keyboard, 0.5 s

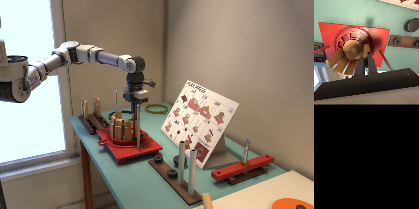R -86 420 1077, 0 100 0, 72 0 -69, 10. Base. Camera 1349, 1 32 95, 100 -2 0

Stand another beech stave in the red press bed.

> f18 x10
